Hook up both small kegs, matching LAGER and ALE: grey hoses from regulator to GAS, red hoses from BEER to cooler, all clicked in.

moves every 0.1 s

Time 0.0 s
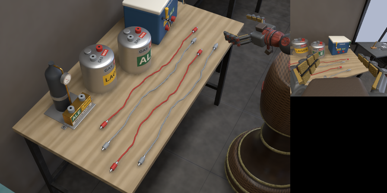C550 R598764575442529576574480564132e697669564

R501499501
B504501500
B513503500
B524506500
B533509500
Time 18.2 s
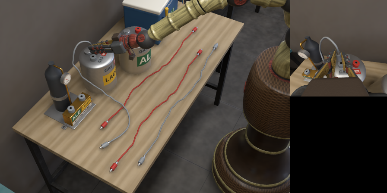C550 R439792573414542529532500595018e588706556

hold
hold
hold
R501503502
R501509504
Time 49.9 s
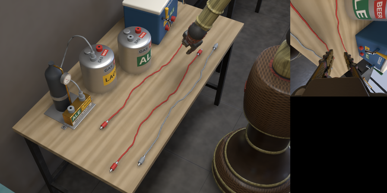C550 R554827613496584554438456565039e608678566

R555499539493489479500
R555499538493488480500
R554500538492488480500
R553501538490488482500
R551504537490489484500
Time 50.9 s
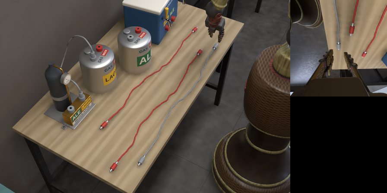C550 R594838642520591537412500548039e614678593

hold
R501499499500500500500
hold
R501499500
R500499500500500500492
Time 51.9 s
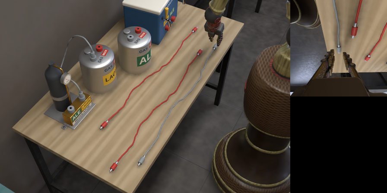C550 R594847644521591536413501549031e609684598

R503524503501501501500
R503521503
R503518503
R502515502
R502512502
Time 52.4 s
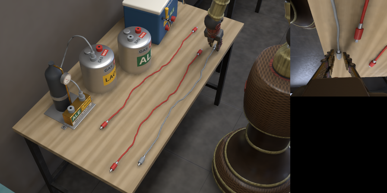C550 R595858646521591537413500550031e605694603

R502507501
hold
hold
R501500500500500500469
hold
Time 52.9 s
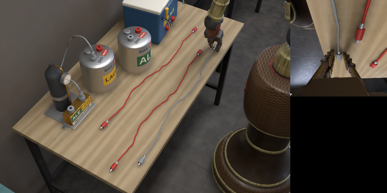C550 R596859646521591536413500550031e604695604

hold
hold
hold
hold
hold
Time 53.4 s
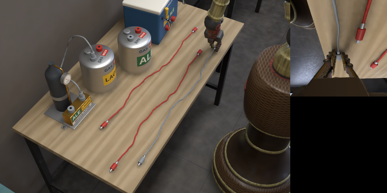C550 R596859646521591536413501550020e604695604

hold
hold
hold
hold
hold
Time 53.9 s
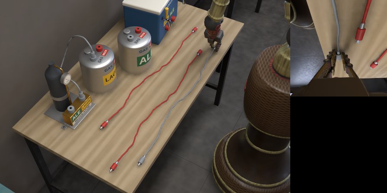C550 R596859646521591537413500550019e604695604

R500496499
R500488499
R499476499500500501500
R496463498500501503500
R491456496500502507500
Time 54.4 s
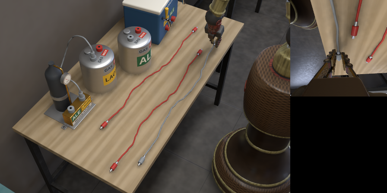C550 R594848646518591537414497550019e608688601

R482454494501505514500
R473457491500509521500
R465462488497511524500
R459467487494511525500
R454471486492510524500
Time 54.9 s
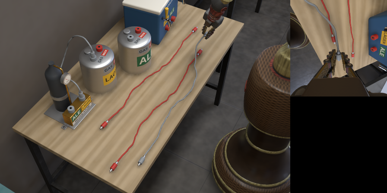C550 R577829640489594532430470564019e624673589

R454473486491509523500
R459477487491508521500
R465479489491507518500
R465479489491506518500
R460477487489507519500
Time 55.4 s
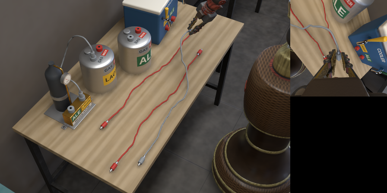C550 R557817634461589522452460578019e626665588

R455474484487507521500
R453472482485507521500
R450469482484507522500
R448468483483506522500
R447468483482505522500
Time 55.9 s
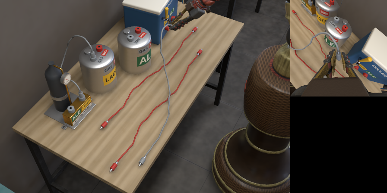C550 R531803626433574506476470592019e626664587

R446470483481504521500
R446472483480503520500
R447477484481501519500
R450483485483499517500
R453491487487497513500
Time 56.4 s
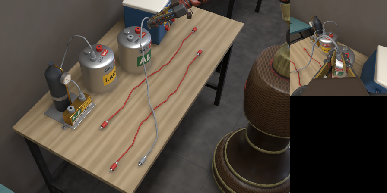C550 R504791618413549489485495599019e616670592

R457497489491497509500
R460502490495498505500
R464504492
R471505493500500501500
R479504495
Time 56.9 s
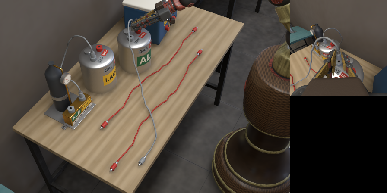C550 R485793614411543484482500598019e603679594

R490502497
R497500500
hold
hold
hold
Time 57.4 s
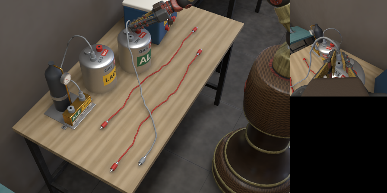C550 R483794614411542484482500598019e601680594

hold
R501499499
R500499498
hold
hold
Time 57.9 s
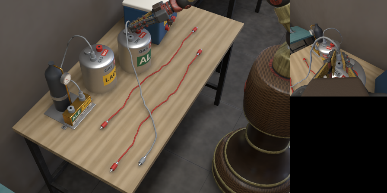C550 R483794613411542484482500598019e601681594

hold
R502504500500500501500
R502510500
R502513500
R501510500
R501507500
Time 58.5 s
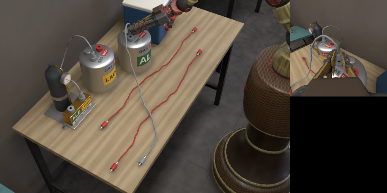C550 R483799613411542484482500598019e598684595

R502506499
R502505499
R502506499500500499500
hold
R501504500
